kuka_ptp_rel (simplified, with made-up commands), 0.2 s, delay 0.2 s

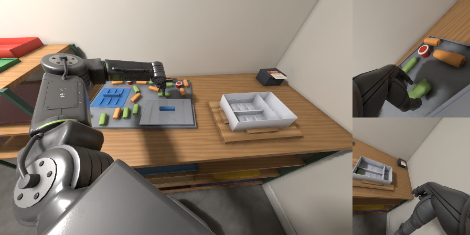R joints 15 132 17 107 -54 71 -154, 399 -316 389, 0 0 -100, 100 0 0, 81, tips 13 -10 103, 18 89 104, 3 90 105, -11 90 102, -24 88 86. L joints 109 65 -123 96 59 -60 77, 569 421 39, 0 0 -100, -83 -56 0, 23, tips 12 -15 104, 13 -64 105, 5 -36 62, -8 -33 55, -18 -33 50. Torso joints 620. Base. Head 33 48. Camera 118 43 468, 56 36 -75, 54 -84 0

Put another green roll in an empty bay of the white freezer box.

L: GRIP(20.5)
L: SET_thumb({thumb_x -0.1, thumb_y -2.8, thumb_z 0.0})
L: SET_index({index_x 0.0, index_y 3.3, index_z 0.0})
